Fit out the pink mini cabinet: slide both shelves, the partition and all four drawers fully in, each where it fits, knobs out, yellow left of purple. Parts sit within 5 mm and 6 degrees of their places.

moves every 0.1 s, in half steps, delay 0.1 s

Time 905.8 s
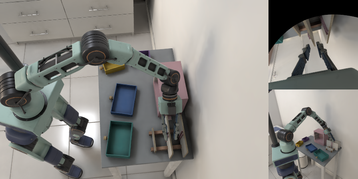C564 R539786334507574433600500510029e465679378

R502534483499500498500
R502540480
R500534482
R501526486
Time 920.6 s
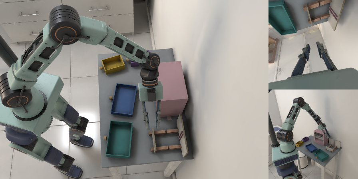C564 R520765340508574434600497509030e448656381

R594546495
R591546495
R590546493
R585546493
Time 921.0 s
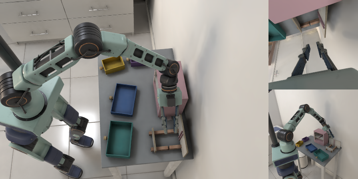C564 R540775339508575434600497509030e462674379

R562542491
R541538490
R521520494
R507506496
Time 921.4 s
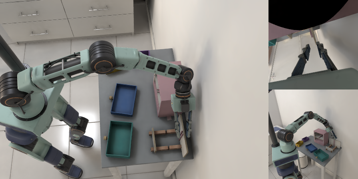C564 R554785336508575434600497509030e470692376

hold
hold
R502518493
R502536483499500498500
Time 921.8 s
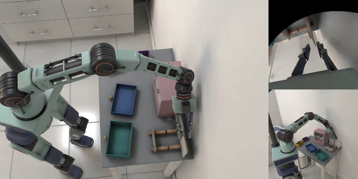C564 R555785336509575434599497509030e471693375

R502542477
R503536482
R503528487
R501524489
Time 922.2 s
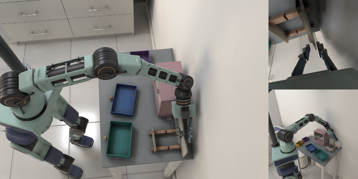C564 R555793332509574433599496509030e472698374

R502512493
hold
hold
R498500501500500500470
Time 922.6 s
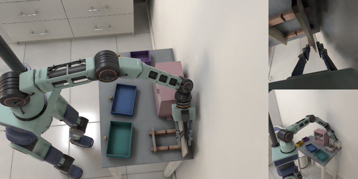C564 R556796330509574433599496509030e473701373

hold
R500500500
hold
hold
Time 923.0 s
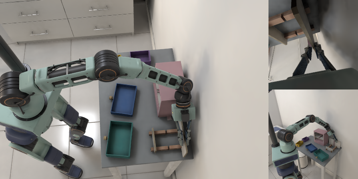C564 R556796331509574433599496510007e473701373

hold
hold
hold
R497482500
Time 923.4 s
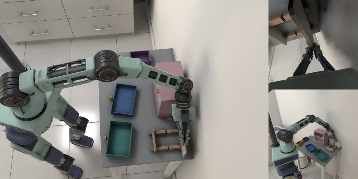C564 R556796331510574434599496509005e473701373

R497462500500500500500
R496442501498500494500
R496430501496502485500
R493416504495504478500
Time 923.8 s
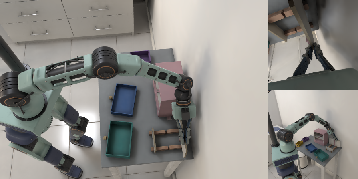C564 R555789330511573433599494509007e471694374

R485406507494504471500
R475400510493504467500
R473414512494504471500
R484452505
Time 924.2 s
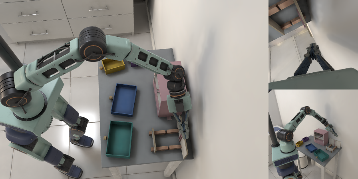C564 R552770332524567430596473508000e462674381

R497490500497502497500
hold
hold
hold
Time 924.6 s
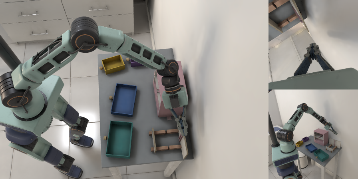C564 R550764333528564428594467507000e458669384

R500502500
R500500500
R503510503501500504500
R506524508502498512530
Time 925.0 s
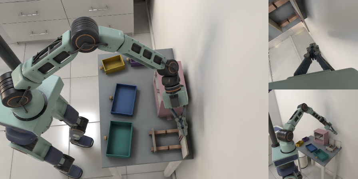C564 R550764333528564428594467507000e458670384

R513546510504498517500
R516560513505498522500
R515568509506496526500
R514568504506494526500
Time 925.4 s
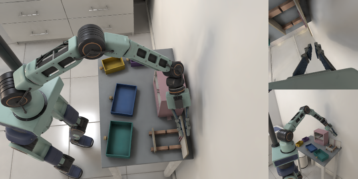C564 R552772335521568430597478507020e463678381

R510558497506496523500
R508544494505496516500
R505526493503498510500
hold
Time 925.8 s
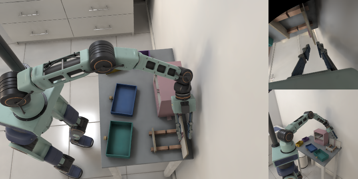C564 R555785335510574433599495510030e470691375

hold
hold
R502518490
R503536482500500497500
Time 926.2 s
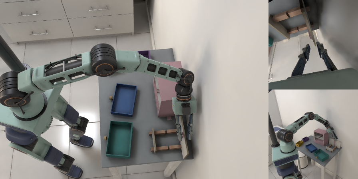C564 R555786334509574434599497510030e471693374

R504540479
R503534482
R501528486
R501522489
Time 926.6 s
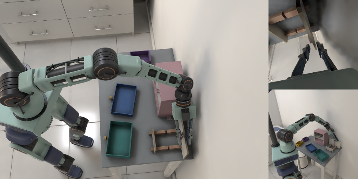C564 R556793330510574434599496510030e472698373

R502512496
R502504499
hold
R500500500500500500470
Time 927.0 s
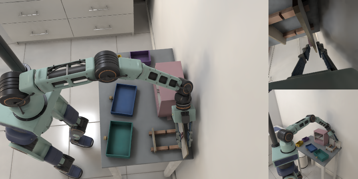C564 R556796329510574434599495510030e473700372

hold
hold
hold
hold
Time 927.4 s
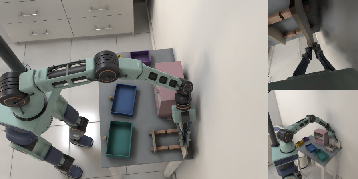C564 R556796329510574434599495510006e473700372

hold
hold
hold
R500486500
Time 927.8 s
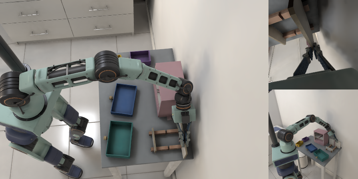C564 R556796329510574434599495510005e473700372

R500474500
R500468500
R499466498
R497456500499502496500
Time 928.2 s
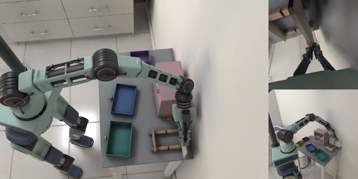C564 R556792329510574434599495510005e472697372

R496440501497502490500
R491422505496502483500
R482406507495504478500
R472398510494506477500
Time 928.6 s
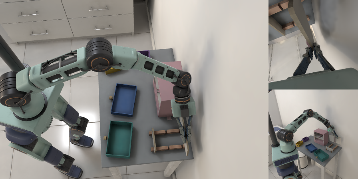C564 R554777329517572432599486509005e468685375

R465398514493506475500
R458400519494504474500
R451404522496504473500
R443412526496504473500
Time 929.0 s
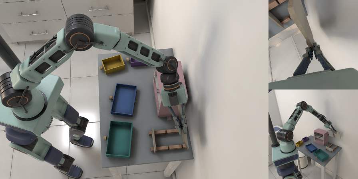C564 R546755333528564429594466507005e455664382

R437416531496504473500
R428424538496504470500
R423438542496504467500
R420454547498502466500
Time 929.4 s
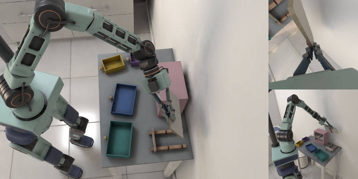C564 R532737340541555427584446506005e435648388

R417470553498500463500
R416492556500500462500
R420512560500500462500
R430532560501500463500e464518560
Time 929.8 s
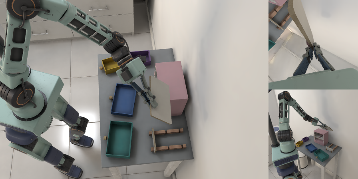C564 R513733352555541428565425507005e416640393

R436550560502498465500
R443566560504496463500
R449578557504494463500
R461584553506494467500
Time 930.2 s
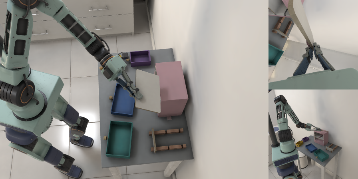C564 R501743363565528430545411507005e411647409

R468590549509492467500
R477594547509490467500
R484596544509490467500
R493592539509490470500e488642567
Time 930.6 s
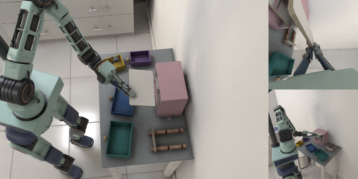C564 R493765375576510436517402504005e410672432

R501588536508488472500
R512568527506492482500
R517548517503496495500
R514526507
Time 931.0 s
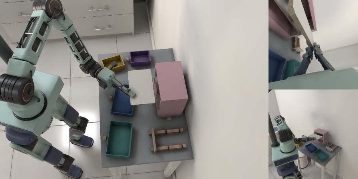C564 R494782382580499440499400500005e408700443

hold
R500500500
hold
R503500500
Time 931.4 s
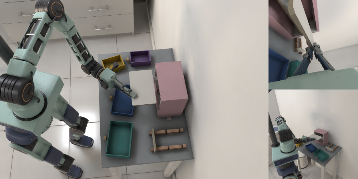C564 R495784383581500441500400500005e409703443

R510502500
R519504498501500502500
R522502498
R521500501503500500500
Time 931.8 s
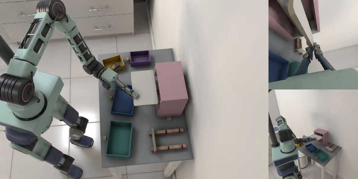C564 R498784382580501441501400499005e411703443

R521500504
R523500502
R530500502
R541500503
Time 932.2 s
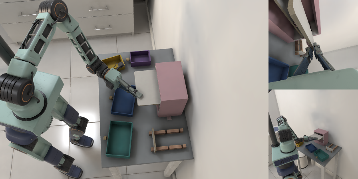C564 R502785383581502441501400498005e413704442

R559500506500500500500
R569500505
R573500507
R575500506
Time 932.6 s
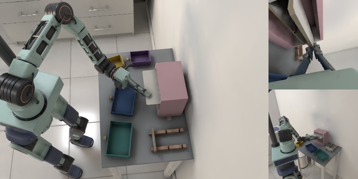C564 R514785384581501441500400498005e419705440

R569500505
R558500504
R544500503
R531500500
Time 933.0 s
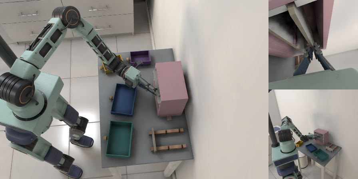C564 R526785385581501441500400498005e426708437

R518500500
hold
hold
R507500499500500500512
hold
